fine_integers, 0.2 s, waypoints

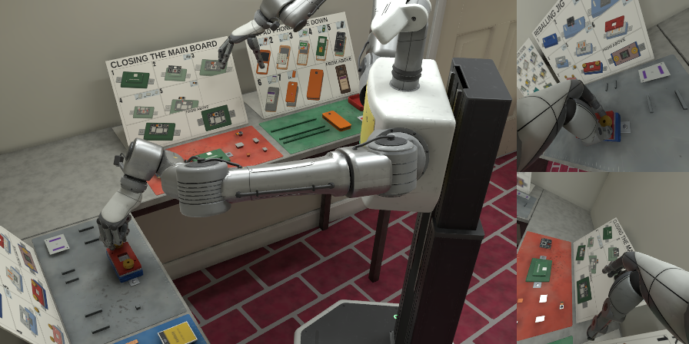R 483 -475 241, 0 0 -100, 100 0 0, 104, tips 9 -10 133, 25 112 135, 7 113 135, -11 113 131. L 726 167 49, 0 0 -100, -48 -88 0, 9, tips 16 -32 134, 16 -69 135, 7 -47 78, -11 -43 70. Base. Camera 278 1295 1096, 7 -81 -58, -100 -9 1
48287,-47456,24079,-22191,-22198,2,10370,876,-999,13307,2489,11226,13491,652,11269,13534,-1138,11309,13134,72614,16690,4928,30428,-7722,-16,927,1561,-3238,13368,1650,-6866,13469,725,-4703,7834,-1069,-4320,6982,0,0,0

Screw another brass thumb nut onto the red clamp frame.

48253,-47443,24095,-22197,-22192,16,10370,877,-993,13308,2491,11222,13493,654,11266,13535,-1140,11305,13136,72554,16664,5055,27464,-15217,-40,0,1761,-5738,12568,2045,-4577,12621,719,-4697,7589,-1069,-4320,6682,0,4,-4
